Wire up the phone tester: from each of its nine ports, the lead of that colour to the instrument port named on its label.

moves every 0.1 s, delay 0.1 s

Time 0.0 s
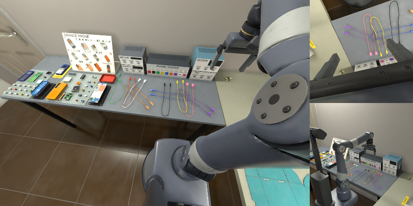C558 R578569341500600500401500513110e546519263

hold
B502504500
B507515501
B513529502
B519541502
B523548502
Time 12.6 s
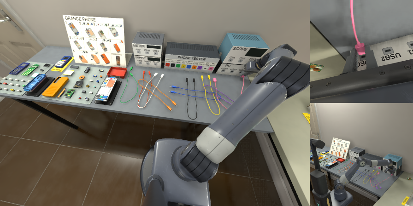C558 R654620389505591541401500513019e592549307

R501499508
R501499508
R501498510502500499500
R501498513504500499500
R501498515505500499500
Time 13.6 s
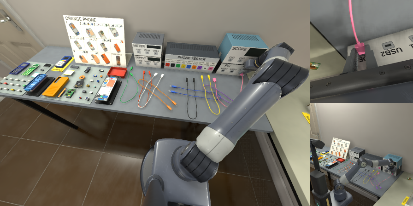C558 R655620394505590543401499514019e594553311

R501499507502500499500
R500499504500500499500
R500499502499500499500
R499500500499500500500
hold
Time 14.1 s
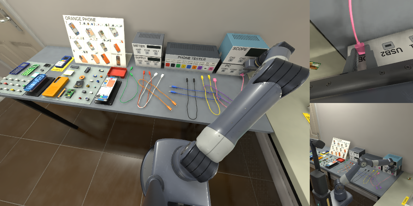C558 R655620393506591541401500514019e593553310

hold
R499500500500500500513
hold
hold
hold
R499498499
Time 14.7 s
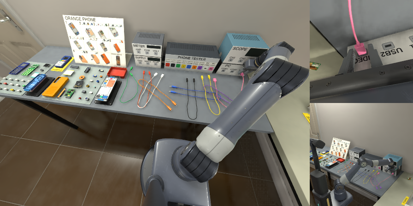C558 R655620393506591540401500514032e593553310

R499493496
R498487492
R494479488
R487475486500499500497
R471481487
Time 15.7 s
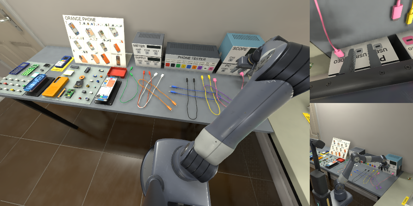C558 R632611386505591541401500513029e577535299

R448501495
R447501495500499500500
R448501495
R447501495501499501500
R448501495
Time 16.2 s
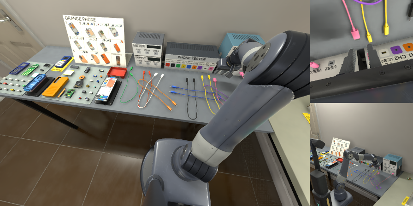C558 R603612383505591541401501512029e562527291

R448501495500499500500
R448501495
R448501495500499500500
R451501495
R456501496500499501500
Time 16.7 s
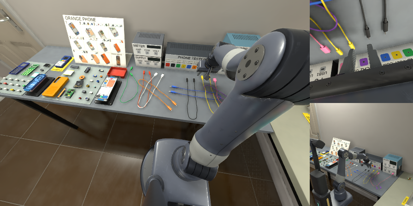C558 R575613381505591542401501510029e551523284

R468501497
R480501498
R491500499
R497500499500499500500
hold
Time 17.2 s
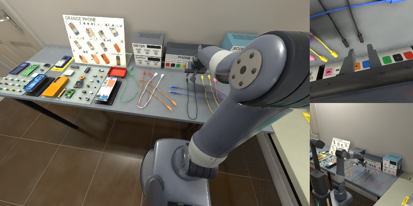C558 R559613380504591542400500510029e547522281

hold
hold
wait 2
R502500500
hold
hold
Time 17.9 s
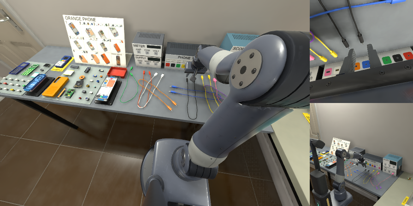C558 R560614380504591542400500509029e547522281

R500499499
hold
R500502500500500500495
R500506502
R500513505
R500519508
R501521508
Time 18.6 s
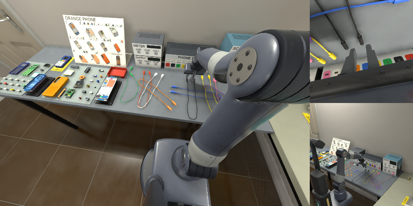C558 R560618382504591542400500509024e548523284

R501518506
R501515504
R501513503
R501510503
R500505501
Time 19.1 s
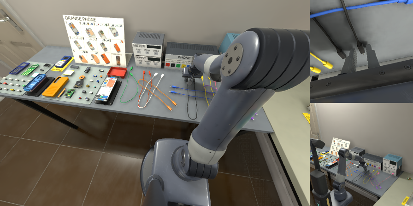C558 R560627385504591542400500509024e549525291

R500502500
hold
hold
R500499500501500501477
hold
R501499499500500500500
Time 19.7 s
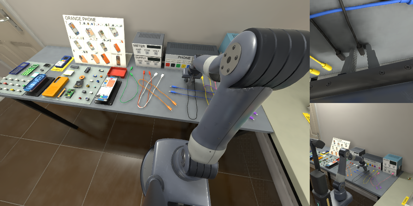C558 R560628385504591542400500509020e549526292

hold
hold
hold
R500494498
R499488496
R498477494
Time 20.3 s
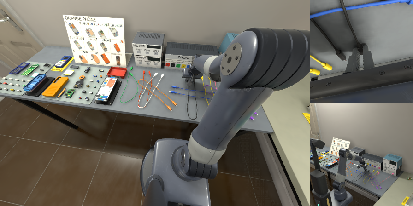C558 R560627385504591542400500509011e549525292

R494469494
R484469501500501500500
R472475511500502500500
R465483520500502500500
R462491524500502500500
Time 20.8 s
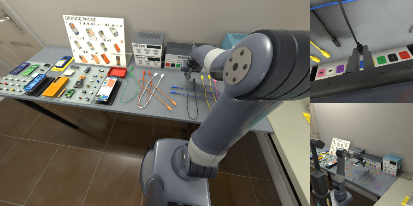C558 R553613385504591542401500510011e546523285

R464499526
R468505527501501500500
R479512524501501501500
R488517519501501501500
R496516513
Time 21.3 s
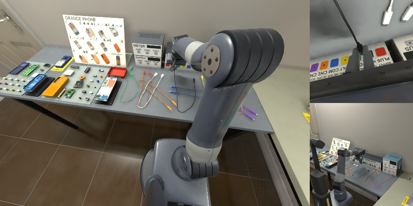C558 R536614399506591542401500513011e541528297

R500511507500500500500
R501506503
hold
hold
hold
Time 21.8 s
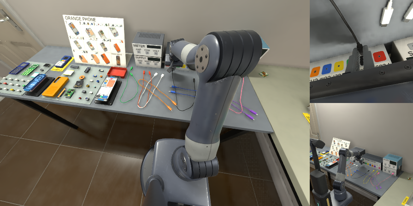C558 R534619403506591542401500514011e540530303

hold
R502499504501500500500
R503499508
R503499509
R502499508
R502499507501500500500
R502499506
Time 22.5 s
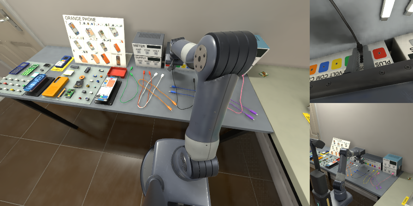C558 R535619407506590543401500514011e540532305

R502499508
R502499510501500500500
R502499511503500499500
R502498513504500499500
R502498513504500500500
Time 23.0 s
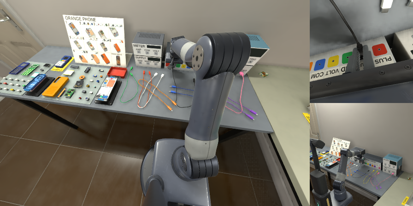C558 R536619411506590544401500514011e540534309

R502498516505500500500
R502498517508500499500
R502498516509499499500
R501498513
R501498510504500500500
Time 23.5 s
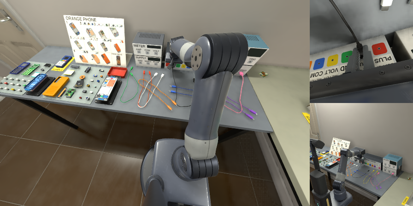C558 R536619413507589545401501514011e540534310

R501499507502500501500
R501499504501500501500
R500499501500500501500
R500499499499500500500
R500499499499500500500
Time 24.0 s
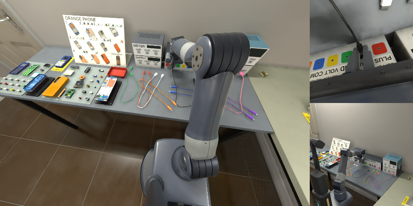C558 R536619411506589544401500515011e540534308

hold
hold
R500499499500500500513
hold
hold
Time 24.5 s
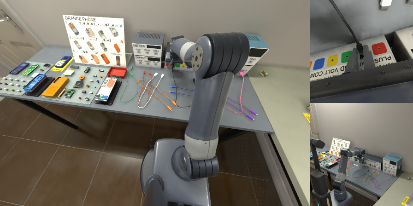C558 R536619411507590543401500515017e540534308

hold
R501496498
R500491495
R498484490500500501511
R494478485500501500500
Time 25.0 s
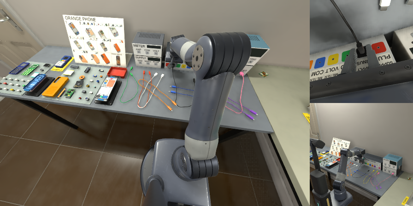C558 R536617410507590543401500515024e540533307

R484480484500505500500
R469490484500511500500
R458498485499515500500
R454503486499516500500
R455505487500516500500
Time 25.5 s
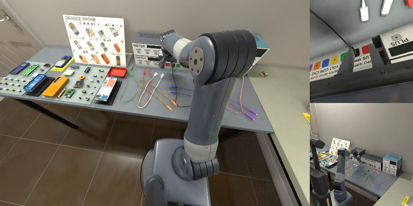C558 R523610403512590542404500529035e534530301

R457505488500516501500
R465503490500513501500
R477502493500509501500
R488501496500505500500
hold
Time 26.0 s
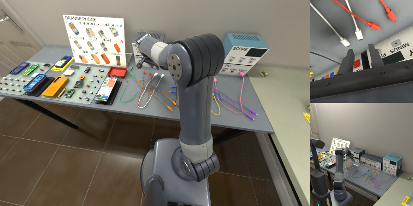C558 R503613397522590537414500552035e524533303

hold
hold
R501499499
R501500499500500501494
R502503500
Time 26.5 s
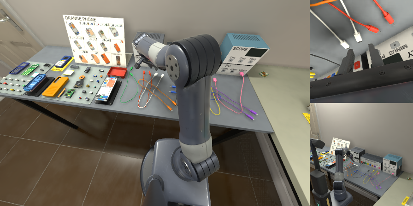C558 R502613397523590536415500553034e523534304

R503508500
R505516501
R507522502
R506521503
R505517502
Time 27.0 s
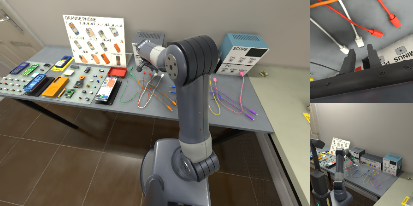C558 R504621398522591536415500553029e523535306

R504513502
R503511502
R502507501
R501503500
hold
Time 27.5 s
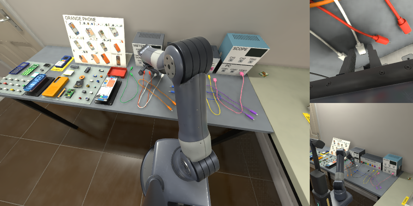C558 R505627399522591536415500553029e523537309

hold
R501499499500500500472
hold
hold
hold
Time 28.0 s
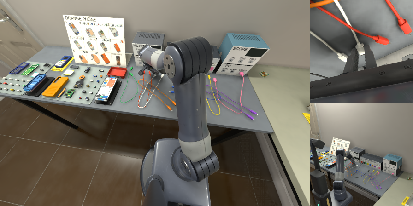C558 R505628399522591536415500553016e523537309

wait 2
R499492498
R499484496
R501473490
R507468484
R521473478500498500500
